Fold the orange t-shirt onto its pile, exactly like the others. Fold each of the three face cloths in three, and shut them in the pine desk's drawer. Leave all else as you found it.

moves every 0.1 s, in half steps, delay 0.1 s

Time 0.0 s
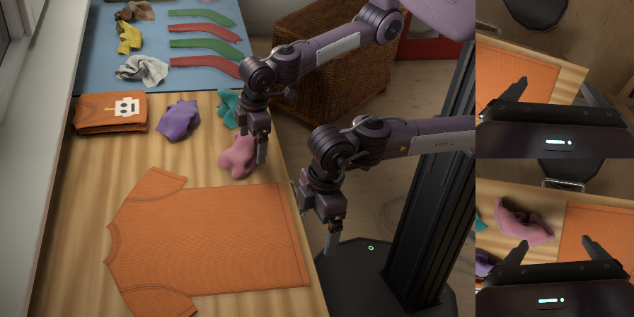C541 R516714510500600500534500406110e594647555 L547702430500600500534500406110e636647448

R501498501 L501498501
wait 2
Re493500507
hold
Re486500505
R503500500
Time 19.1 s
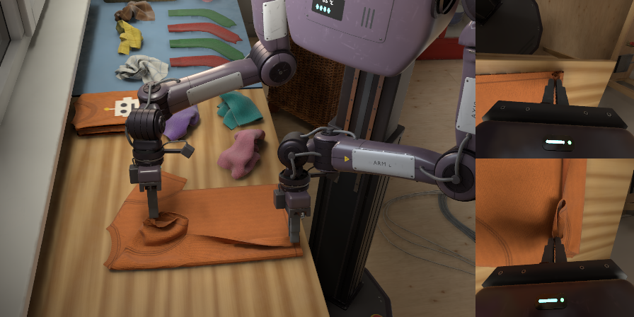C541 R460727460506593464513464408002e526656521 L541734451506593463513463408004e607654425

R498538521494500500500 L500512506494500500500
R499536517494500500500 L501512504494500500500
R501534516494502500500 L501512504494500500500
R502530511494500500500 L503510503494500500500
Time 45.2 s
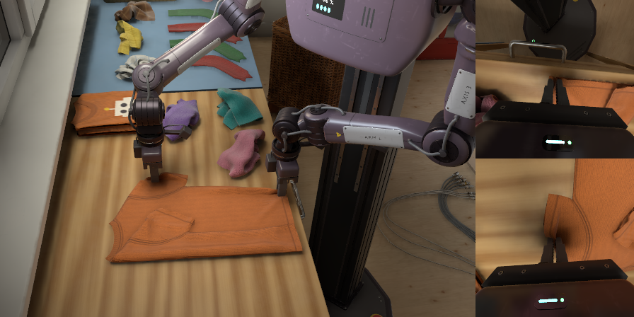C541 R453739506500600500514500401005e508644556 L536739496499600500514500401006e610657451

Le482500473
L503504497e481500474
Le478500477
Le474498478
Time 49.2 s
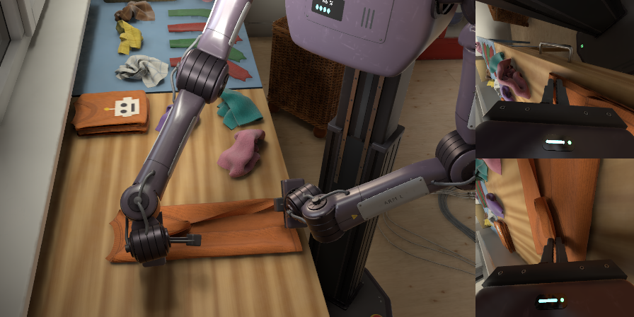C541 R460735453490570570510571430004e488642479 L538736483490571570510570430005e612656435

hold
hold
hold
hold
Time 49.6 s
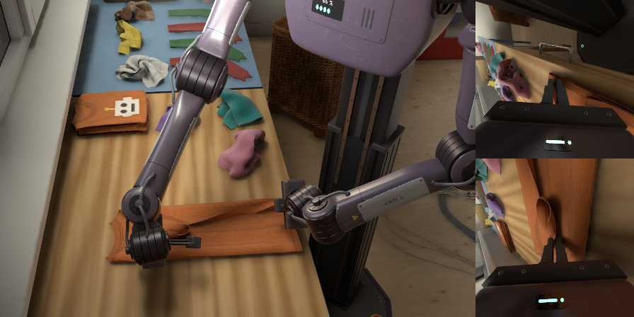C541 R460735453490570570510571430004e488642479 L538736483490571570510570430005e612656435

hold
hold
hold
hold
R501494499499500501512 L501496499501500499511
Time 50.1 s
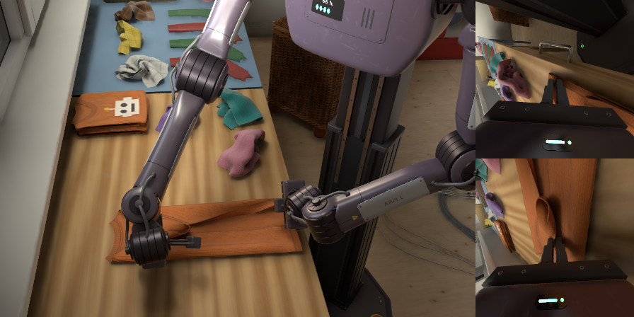C541 R460735453490570570510571430004e488642479 L538736483490571570510570430005e612656435

R502490496499500501521 L502492496501500499520
R503488494 L502490493
R504488496500500500530 L504492493500500500529
R506490495 L504492493
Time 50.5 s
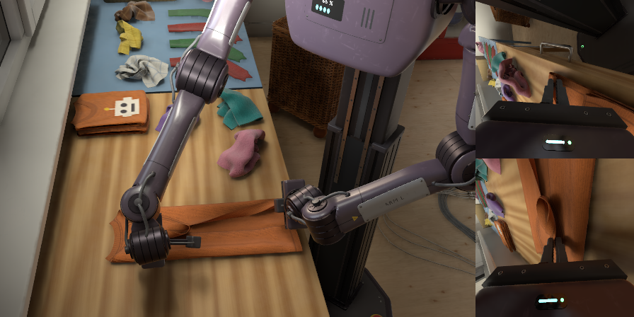C541 R460734451490571570510571430008e488642479 L538735481490571570510571430007e612656435

R504490493 L503490492
R503488486 L503490486
R505486479 L504488477
R505484473 L505486473
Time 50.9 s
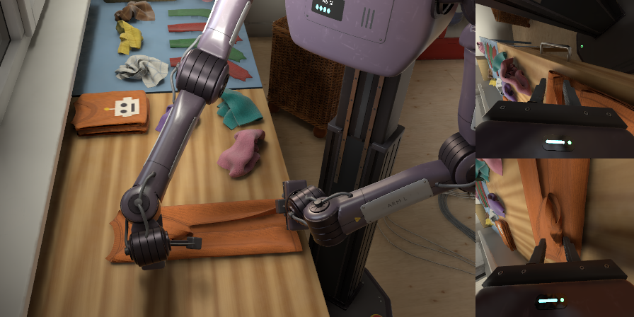C541 R461732448490571570510571430034e489642478 L538733479490571570510571430034e613656433

R509484475499500499497 L505488473497500500500
R507484488486500497500e497512517 L505488485486502500500
R504482502470500495495e501536557 L503486497475502496495
R498480513465500495500 L503484506468500495500
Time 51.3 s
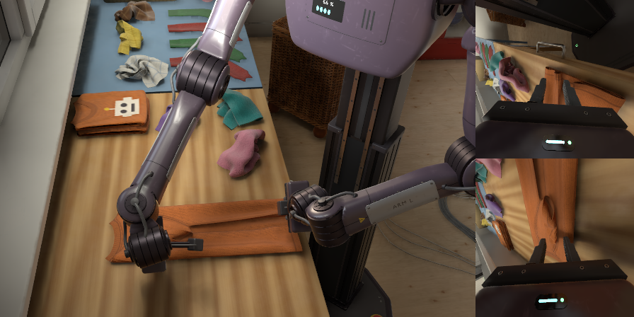C541 R462728443491578562512562423031e489644481 L539730473492577563511563423034e616655431

R498480516466502496496 L500484506465500495492
R498480513468502495500 L500484503465500495500
R498480507468500495497 L500484500466500496500
R500480506468500495500 L501482499466500496500
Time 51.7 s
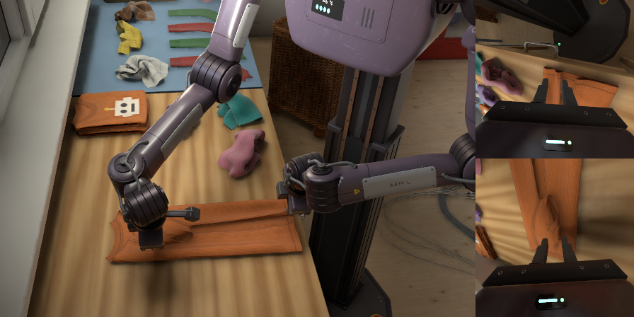C541 R461725446494591542513542410024e495651492 L539727474494590543513544411026e617655432

R501480507469500496500e538520549 L501482499469500496500
R501486507482500498500e524512535 L500488500480500497500e484502501
hold
L501500501500500500497
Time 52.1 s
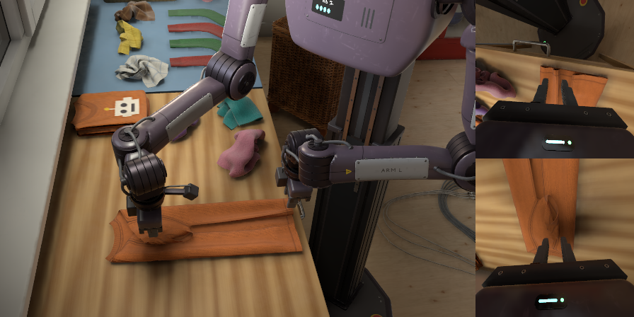C541 R461721447497597525514525404024e503655502 L539724474496597526514526404026e615656434

L503500500500500500497
L503500500
hold
hold
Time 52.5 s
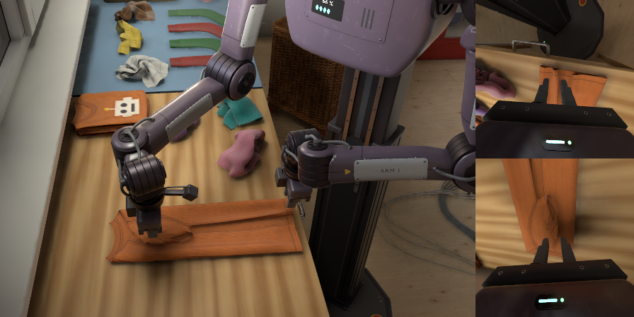C541 R461722446496597526514526404024e502655502 L539724474497597526514526404023e615656433

hold
hold
R501502516490500498497
R500506533482500498495
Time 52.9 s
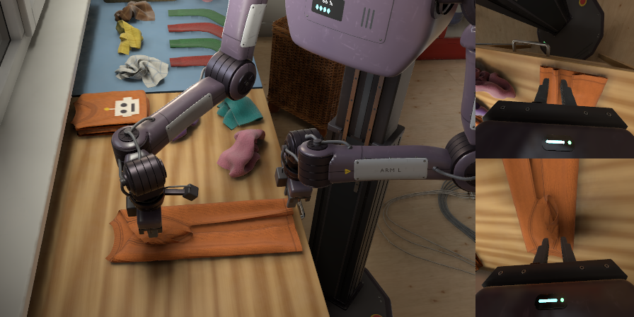C541 R461722447497597525514525404024e502655502 L539724474497597526514526404023e615656433

R502508540479500498500e518508566
R502510537477500496497e512504565
R502512531477500496500e499500561
R502514526479500498497
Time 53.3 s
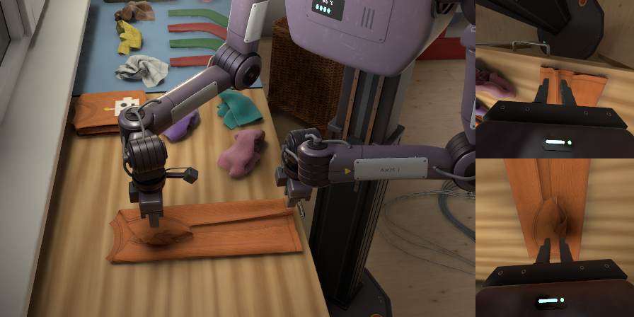C541 R461724455499600508515508401017e506657515 L539724474497597526514526404023e615655433

R502516520479502498500
R504516516480500497500
R502516511487500498500
R501520510
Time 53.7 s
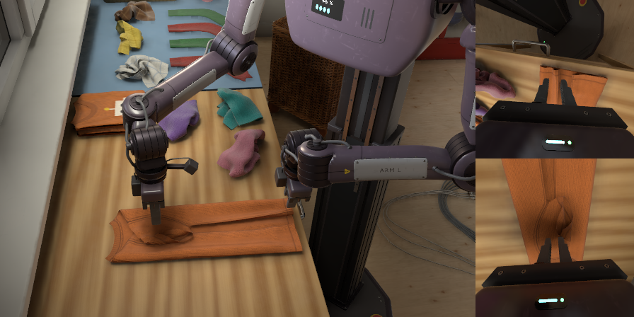C541 R461728459501600494514494401014e504655528 L539724474497597526514526404023e615656433

R503524509
R504526507
R504528504
R501528504
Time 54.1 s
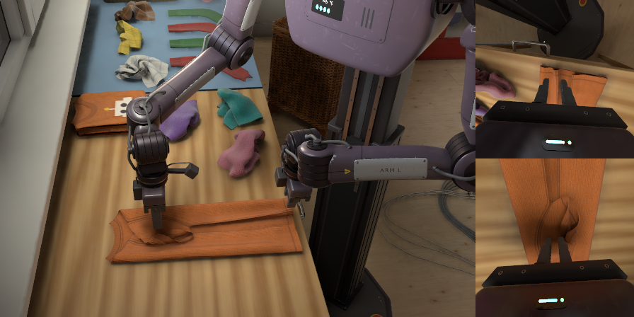C541 R461733460501600493514493401014e502654533 L539724474497597526514526404023e615656433

R501516501
hold
R503498500
hold
hold
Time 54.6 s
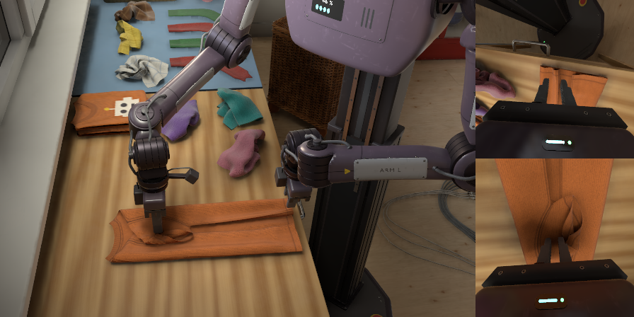C541 R461737461501600493514493401014e501653533 L539724474497597526514526404023e615656433

hold
R503500500
hold
R503500500
hold
R501500501
hold
R503500500
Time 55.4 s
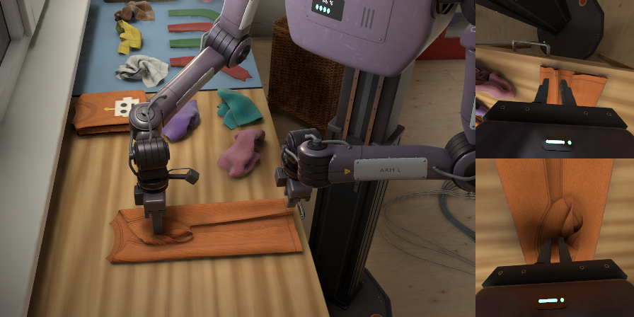C541 R461737461501600493514493401014e500653534 L539724474497597526514526404023e615656433

R503500500
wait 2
R503498500500500500511
R503500497
R503500492500500500522
R503502489
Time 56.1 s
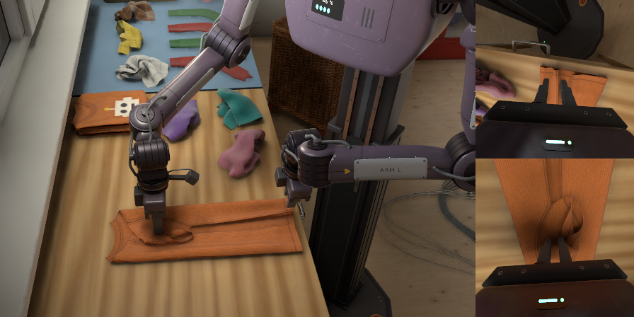C541 R461738460501600493514493401015e500653533 L539724474497597526514526404023e615656433

R505502487500500500532
R505500487
R503500489500500500514
R505500487
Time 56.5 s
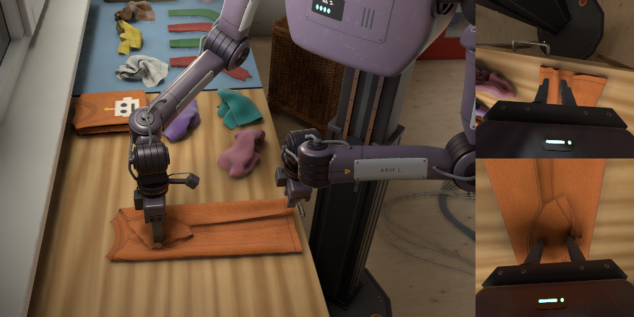C541 R461738457501600493514493401053e500654531 L539724474497597526514526404023e615656433

R505500490500500500511
R505500487
R503502489499500501511
R505500487
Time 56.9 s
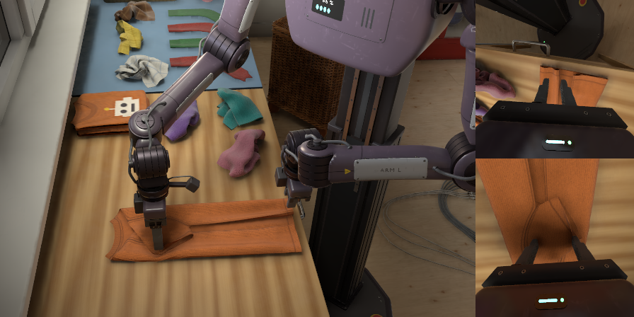C541 R462738454501600493514493401075e500654529 L539724474497597526514526404023e615656433

R505500490500500500511
R503500489
R503502489500500500511
R505500487
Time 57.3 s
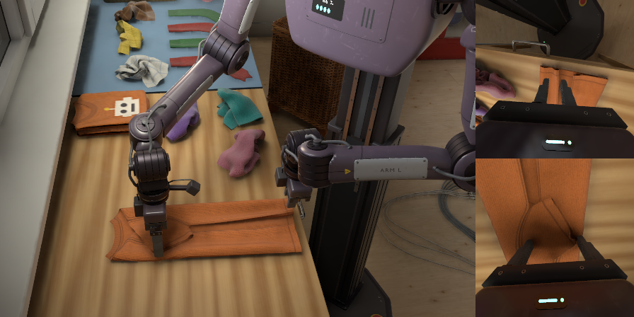C541 R462738452501600493514493401097e499654527 L539724474497597526514526404023e615656433

R505500490
R503502492497500500497
R503502494
hold
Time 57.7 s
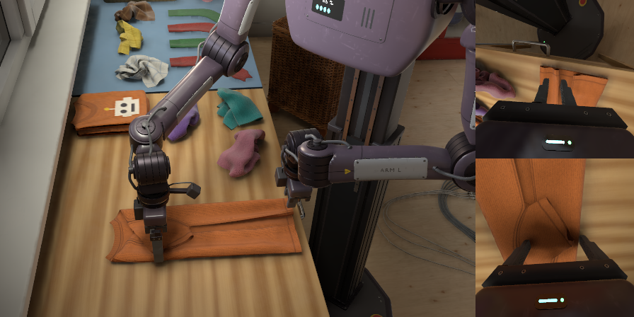C541 R462738450501600494514494401101e499655526 L539724474497597526514526404023e615656433

hold
hold
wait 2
R503482500497494500500 L507500496499504501500
R503466500497488500500 L512498492499508501503
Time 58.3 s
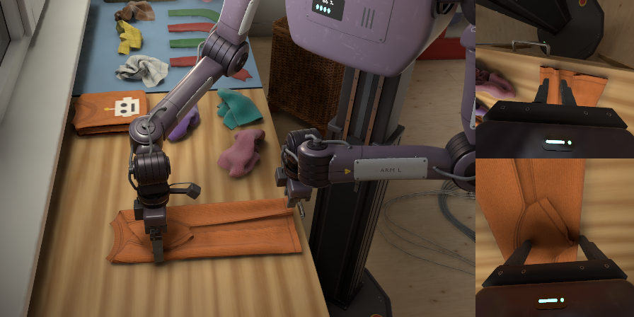C541 R463737450501600494515494401098e499655526 L539724474497597526513526404023e615655433

R501462501500486500500 L516498491499508501500
R501464501500486500497 L516500491497508500500
R503470500500482500500 L516500491497510500500
R506478503501478501494 L513498491496510501500
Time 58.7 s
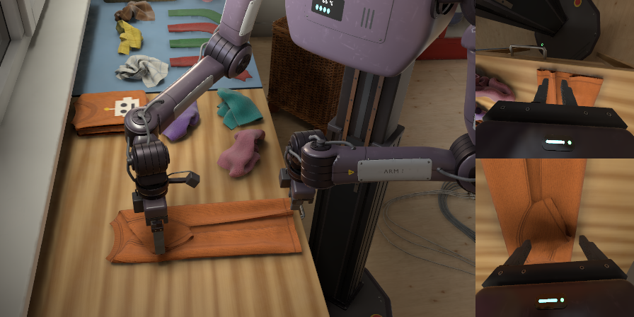C541 R462730450501600493524493403098e501655525 L542724472498597524508525403026e616655432

R508482506501474501500 L513498491497508503500
R512482510500472500496 L514500489499508501500
R515482513499472501500 L516500491497510500500
R519484515500472503497 L514498492496510501503
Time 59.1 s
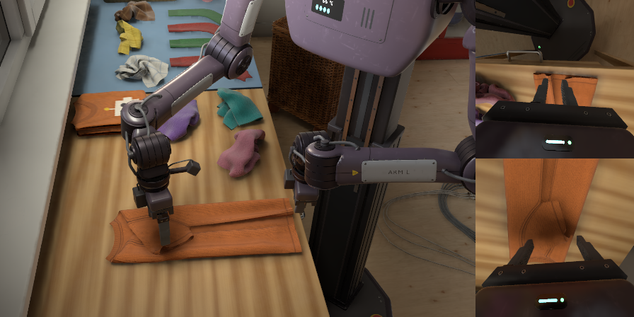C541 R464726451502600493542493409088e501655524 L544724470498597523501523403026e618654430

R522484518501474501500 L514498492496508501500
R526484519501474501496 L514500489497508500500
R530486521500472500500 L514500489499508501500
R532486522500472500497 L513500491499508501500
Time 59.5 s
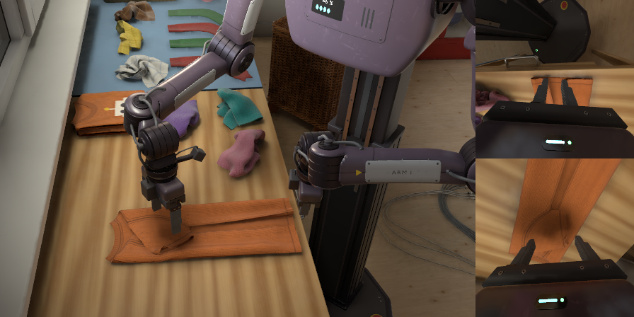C541 R468722455502600494560494420081e503655527 L547724468499598520494520402026e619654428

R532488522501472501500 L514500492497510500500
R533488524501474501496e492494524 L514498492496510501500
R535488522501474501500e459482538 L513498491496508501500
R536490524500472500497e446474542 L513500491497508500500
